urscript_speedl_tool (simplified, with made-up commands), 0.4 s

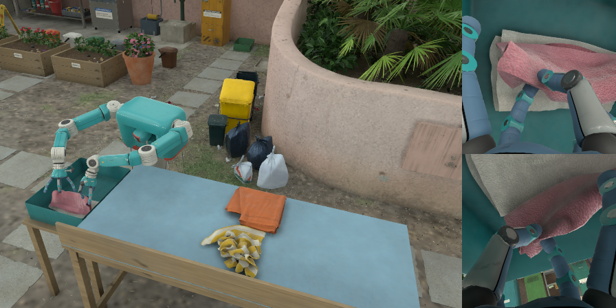R -908 1317 1586, 4 89 -45, 29 -44 -85, 2, tips 0 -5 123, 75 0 122, 0 10 123, -75 0 122. L -751 1316 1535, -29 89 -36, -72 -44 -53, 1, tips 0 7 123, 75 0 122, 0 -8 124, -75 0 122. Base. Camera 2095, 3 54 84, 100 -5 0

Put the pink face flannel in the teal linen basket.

right: speedl(in_tool([0.011, -0.019, 0.008, 0.02, 0.00, 0.00]), a=5)
right: rq_move(255)
right: set_thumb([0.000, 0.000, 0.000])
right: set_index([0.000, 0.000, 0.000])
right: set_middle([0.000, 0.000, 0.000])
right: set_ring([0.000, 0.000, 0.000])
left: speedl(in_tool([-0.009, -0.019, 0.009, 0.02, 0.01, 0.00]), a=5)
left: rq_move(255)
left: set_thumb([0.000, 0.000, 0.000])
left: set_index([0.000, 0.000, 0.000])
left: set_middle([0.000, 0.000, 0.000])
left: set_ring([0.000, 0.000, 0.000])
set_base([0.000, 0.000, 0.000])
